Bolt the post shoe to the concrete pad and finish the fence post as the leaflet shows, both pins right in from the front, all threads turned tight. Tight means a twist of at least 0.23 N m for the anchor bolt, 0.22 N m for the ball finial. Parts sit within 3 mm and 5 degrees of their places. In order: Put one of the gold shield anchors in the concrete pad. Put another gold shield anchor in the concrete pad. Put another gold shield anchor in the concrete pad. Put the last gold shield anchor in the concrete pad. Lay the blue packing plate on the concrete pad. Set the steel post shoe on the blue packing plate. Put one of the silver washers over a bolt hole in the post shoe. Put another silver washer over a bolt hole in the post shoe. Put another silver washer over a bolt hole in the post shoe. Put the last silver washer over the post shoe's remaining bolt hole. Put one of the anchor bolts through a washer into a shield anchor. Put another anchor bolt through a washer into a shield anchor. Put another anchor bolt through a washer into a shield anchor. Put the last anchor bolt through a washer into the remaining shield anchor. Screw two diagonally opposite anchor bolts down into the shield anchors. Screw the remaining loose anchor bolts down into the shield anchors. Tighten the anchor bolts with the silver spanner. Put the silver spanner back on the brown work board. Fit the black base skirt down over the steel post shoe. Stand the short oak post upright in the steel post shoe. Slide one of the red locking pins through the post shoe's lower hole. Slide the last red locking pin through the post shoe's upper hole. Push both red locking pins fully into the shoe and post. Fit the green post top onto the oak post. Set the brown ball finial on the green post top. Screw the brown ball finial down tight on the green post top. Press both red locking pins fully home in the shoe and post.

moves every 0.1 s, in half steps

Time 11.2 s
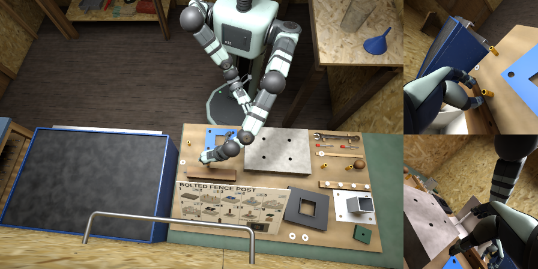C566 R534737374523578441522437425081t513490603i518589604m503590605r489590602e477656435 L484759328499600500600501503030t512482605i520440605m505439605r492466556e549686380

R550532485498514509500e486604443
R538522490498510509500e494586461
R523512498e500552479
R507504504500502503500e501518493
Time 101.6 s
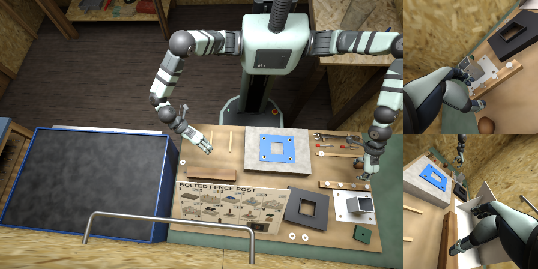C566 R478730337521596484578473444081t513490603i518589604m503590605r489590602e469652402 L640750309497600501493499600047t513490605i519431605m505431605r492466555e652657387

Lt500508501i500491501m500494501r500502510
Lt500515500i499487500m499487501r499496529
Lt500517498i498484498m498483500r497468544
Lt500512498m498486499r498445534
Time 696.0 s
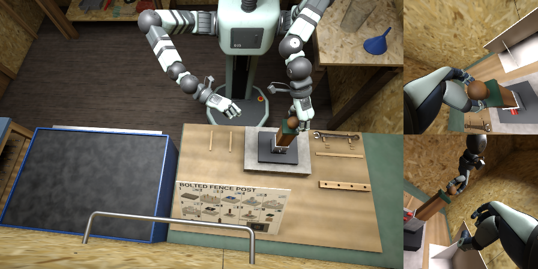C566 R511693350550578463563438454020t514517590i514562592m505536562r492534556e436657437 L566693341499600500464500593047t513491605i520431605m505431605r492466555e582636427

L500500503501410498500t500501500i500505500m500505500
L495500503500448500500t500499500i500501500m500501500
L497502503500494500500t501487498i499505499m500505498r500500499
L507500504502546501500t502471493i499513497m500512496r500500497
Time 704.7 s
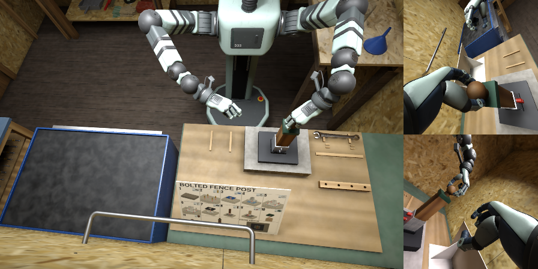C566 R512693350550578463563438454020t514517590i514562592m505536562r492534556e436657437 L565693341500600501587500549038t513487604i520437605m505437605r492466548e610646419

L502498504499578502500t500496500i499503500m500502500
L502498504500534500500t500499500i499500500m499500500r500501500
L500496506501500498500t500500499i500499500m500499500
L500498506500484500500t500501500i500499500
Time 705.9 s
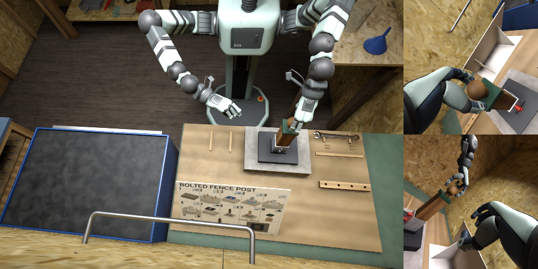C566 R511693350550578463563438454020t514517590i514562592m505536562r492534556e436657437 L566693341499600501521500598053t512494605i520428605m505428605r492466554e602636430

L499498502501398498500t500496500i500504500m501504500
L499500502501398498500t500495500i500505500m500505500
L499500502501398498500t500495500i500505500m500505500
L502500501501400498500t500496500i500505500m500505500
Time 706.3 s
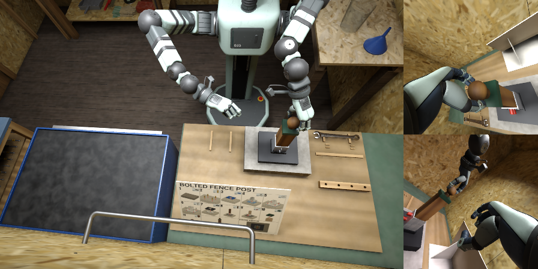C566 R511693350550578463563438454020t514517590i514562592m505536562r492534556e436657437 L566692341499600500446499584045t512490605i520433605m505432605r492467555e578637426

L497500503500428500500t501500500i500502500m500503500
L495502503500470500500t501489499i499505500m500505499r500499499
L505502504500522500500t502474494i499512498m500511497r500500498
L509500505500570500500t504459485i498521495m499519493r500500497
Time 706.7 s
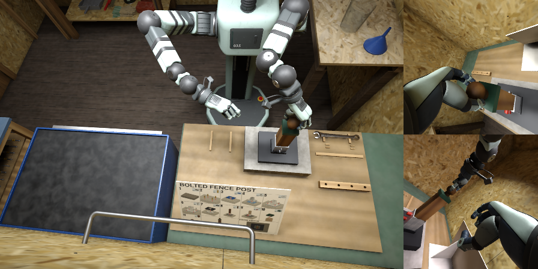C566 R511694349550578463563438454020t514517590i514562592m505536562r492534556e436657437 L565693340500600500427500569037t513486604i520436606m505436605r492466554e568642423

L506498505499598502500t504462486i498520494
L502498504500604503500t503467489i498519495r500500498
L499498502500606503500t501474493i498515497m500514496r500500498
L497498500499606502500t500481496i499511498m501510498r500500498
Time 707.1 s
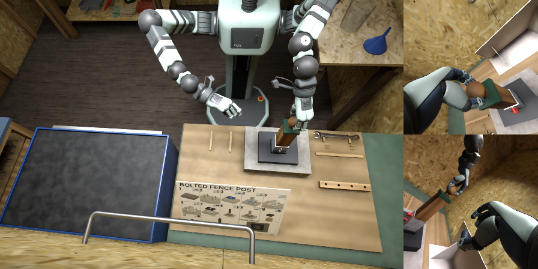C566 R511693350550578463563438454020t514517590i514562592m505536562r492534556e436657437 L566693341499600501495499600036t514485605i520437605m504437605r492466551e595635430

L500498500499606502500t499485497i499508498m501507498r500500498
L502496501499608502500t499489498i499506499m500506499r500500498
L503496503499608502500t498492498i499505499m500504499r500499498
L503496503499606502500t498494499i499504499m500503499
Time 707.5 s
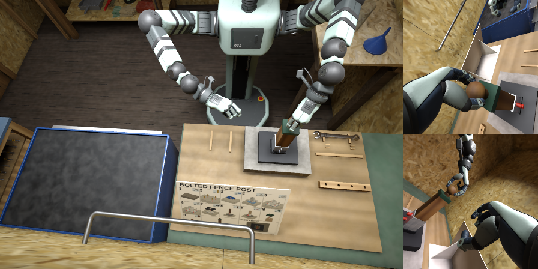C566 R511694350550578463563438454020t514517590i514562592m505536562r492534556e436657437 L565693341499600501568500573037t513486604i520437605m505436605r492466549e609641426

L502496501499606502500t498493499m500504499r499499500
L502496501500606500500t499488498i499507499m500506498r499499500
L503498503500578500500t500481497i499510499m500509498
L502498504499536502500t501477495i499512498m500511497r500499499
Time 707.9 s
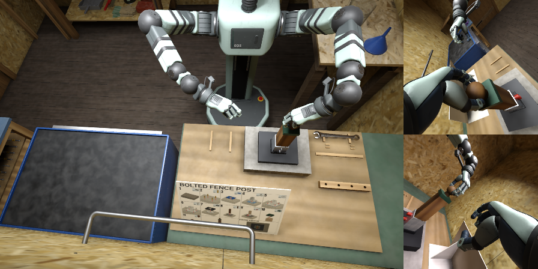C566 R511694349550578463563438454020t514517590i514562592m505536562r492534556e436657437 L565693340499600501599501511037t512486604i520437605m505437605r491465548e607652413

hold
Lt500481496i499510498m500510498
Lt500483497i499509498m500508498
Lt500485497i499508498m500507498
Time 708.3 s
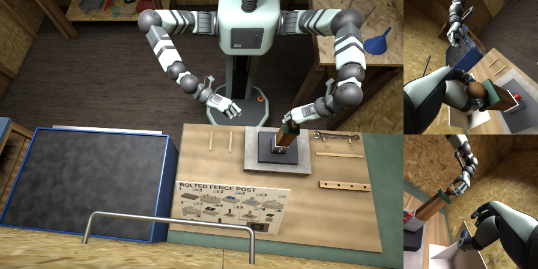C566 R511693350550578463563438454020t514517590i514562592m505536562r492534556e436657437 L566693341499600501600501507037t512486604i520437605m505437605r491464547e608653412

Lt500490499i499505499m500505499
Lt500497500i500501500m500501500
L500496503498496499500t500501500i500500501m500499500
L500498503498488499500i500499500
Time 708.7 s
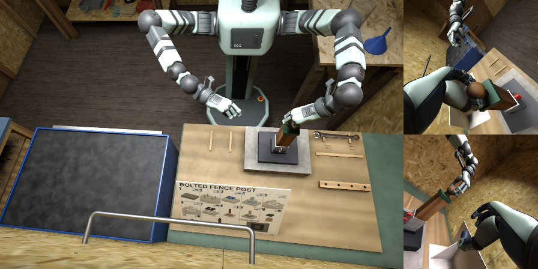C566 R511693350550578463563438454020t514517590i514562592m505536562r492534556e436657437 L565693341499600500600501508039t512488605i520436606m505435606r491464547e607652412

L502498504500474500500m500499500
L502498504503442500500t500501500i500499500
L500498503501414498500t500503500i500497500m500497500e514456551
L500498506498402499500t500506500i500492500m500494500r500501503
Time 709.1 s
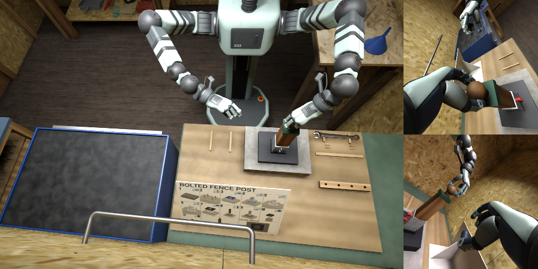C566 R511693349550578463563438454020t514517590i514562592m505536562r492534556e436657437 L565693341499600501588500548043t512489605i520434606m505434606r491464547e610645420

L502498504498400499500m500494500r500502505
L499498502500400500500t501503500i499496500r500502505
L497500500501400498500r500501504
L500500500501398498500i500501500r500500503
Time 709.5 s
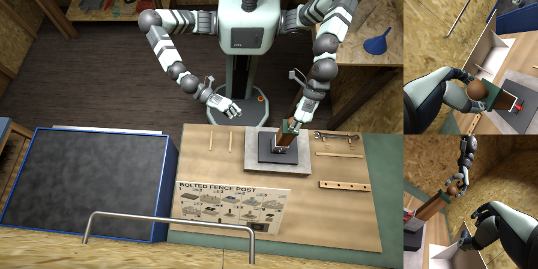C566 R511693350550578463563438454020t514517590i514562592m505536562r492534556e436657437 L566693341499600501530499595053t513494605i520427606m505428606r491466553e604637429

L499498502498400499500t500498500m500503500r500500503
L499498502498400499500t500494500i500504500m500505500
L500500503501398498500t500491500i500507500m500505500
L502502501501400498500t500496500m500506500
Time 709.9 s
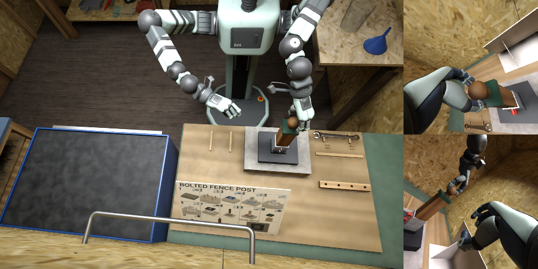C566 R511693350550578463563438454020t514517590i514562592m505536562r492534556e436657437 L566692341499600500455499589045t513489605i520431606m505432606r491466556e582636427

L499502502500410500500t500501500i500504500m500505500
L495500503500448500500t500499500i500501500m500501500
L497500503502494501500t501487498i499505499m500504498r500500498
L506500502502546501500t503470493i499514497m500513496
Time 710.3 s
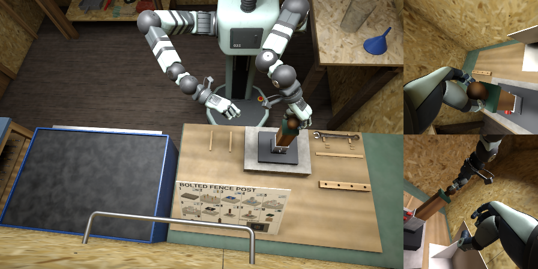C566 R511694349550578463563438454020t514517590i514562592m505536562r492534556e436657437 L565693341499600500424499565039t512488605i520435606m505436605r491466555e567643422

L507498504500586500500t504464488i498519495m500518493r500500497
L503498505499604502500t503467489m500517494
L499498504499608502500t502467489m500518494r500500498
L499496502499606502500t500472492i499515497m500514496r500500498
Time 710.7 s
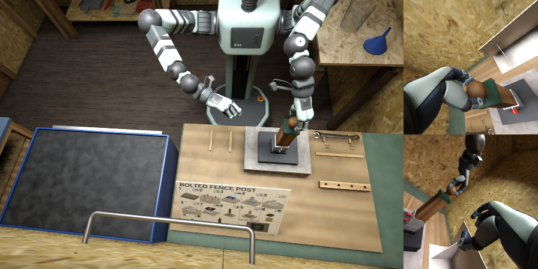C566 R512693350550578463563438454020t514517590i514562592m505536562r492534556e436657437 L566693341499600501475499597036t514485604i520436605m505437605r491466553e592635429

L497496500500606503500t499479495i499512498m500511497r500500498
L499496502500608503500t498485497i499509499m500508498r500500498
L502496501499606502500t497489498i499507499m500506499r500500498
L503496503499606502500t497492498i500505499m501505499r500499498
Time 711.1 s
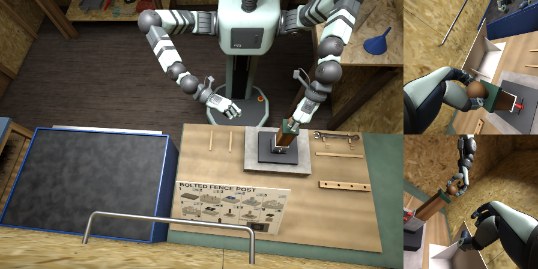C566 R511694349550578463563438454020t514517590i514562592m505536562r492534556e436657437 L565693341499600501561500579037t513486605i520436605m505437605r491466550e609640426

L502496504499606502500t498493499i500504499m501504499
L500496503499604502500t499494499m501503499r500499499
L502498501500596500500i499503499
L502498501500558500500t500498500i500501500m500501500
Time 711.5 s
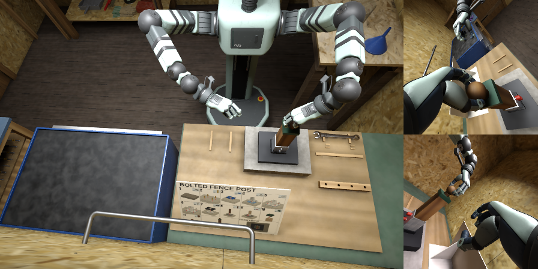C566 R511694349550578463563438454020t514517590i514562592m505536562r492534556e436657437 L565693341499600501599500515039t512487604i520436605m506436605r491465548e608650414

L502498504500516500500t500501500i500500501m499500500r500501501
L502498507500490500500i500499500m500499500
L502498507500474500500t500501500m500499500
L500498503500442500500t500501500i500499500m500499500
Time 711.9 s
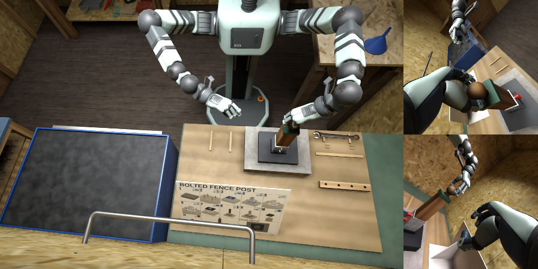C566 R511693350550578463563438454020t514517590i514562592m505536562r492534556e436657437 L566692341499600501599500516042t512489604i520435605m505435606r491466549e608650414

L499500502500412500500t500503500i500497500m500497500
L500498503500400500500t500506500i500494500m500492500r500500502e507460553
L502498504500400500500t500504500m500494500r500500504
L500500503501400498500r500500504
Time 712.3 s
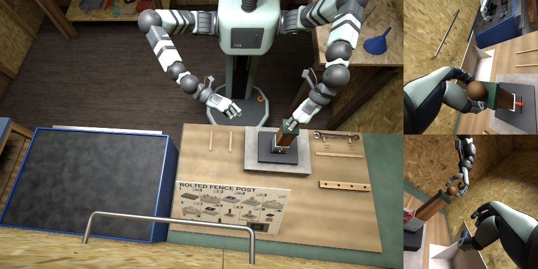C566 R511693350550578463563438454020t514517590i514562592m505536562r492534556e436657437 L566693341498600501564500577052t512493604i520429605m505428606r491466551e610641426

L499500502500400497500r500500504
L499498502500400497500t501500500
L499498502500400500500t501497500i499502500m500502499
L499498502500400500500t500494500i499506500m500506499
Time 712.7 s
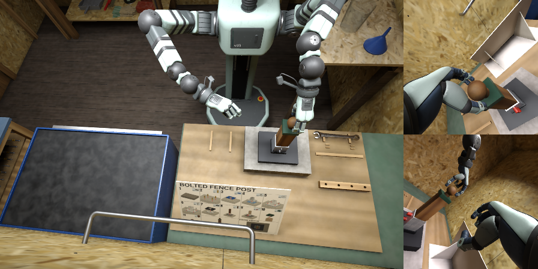C566 R511693350550578463563438454020t514517590i514562592m505536562r492534556e436657437 L566692341499600501492499600052t513493604i520429605m505428605r491466555e595635429

L500500503501398498500t500491500i500509500m500509500
L502500501501400498500t500489500i500511500m500510500
L499502502501410498500t500498500i500505500m500505500
L496502502500448500500t501502500i500499500m500505500
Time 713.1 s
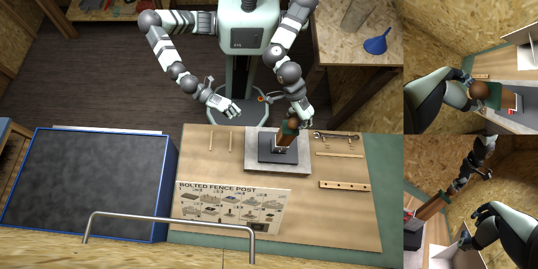C566 R511693350550578463563438454020t514517590i514562592m505536562r492534556e436657437 L566692341499600500426499568037t510488605i520437606m505438605r491466555e568642423

L496502502t503490499i499505499m500504499
Lt504472493i499514497m500511496r500500498
L503502503500512500500t505458484i498521494m499518492
L502502501500548500500t505457482i498522493m499519492r500500497
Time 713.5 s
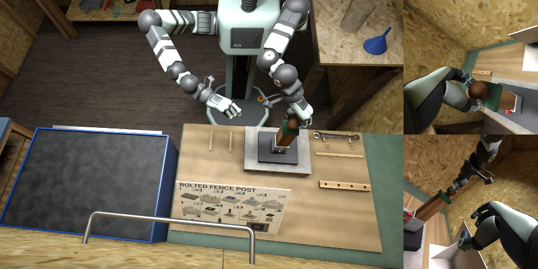C566 R511693350550578463563438454020t514517590i514562592m505536562r492534556e436657437 L566692341499600500424500565034t511486604i521437605m505440604r491466554e566643422

L502502501500586500500i497524492m500520492
L502502501502604501500t506459482i497525492r500500498
L502502501500608503500t506460483i496524493r500500498
L499502502500608503500t506463485i496522493m499518493r500500498
